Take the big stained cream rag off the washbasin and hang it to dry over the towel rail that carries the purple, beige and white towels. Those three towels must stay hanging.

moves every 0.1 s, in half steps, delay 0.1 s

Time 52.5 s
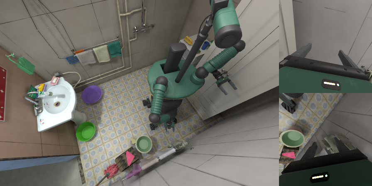C562 R591848307524588460594468487071e529727316 L723739381543510410410504457110e696655441

done
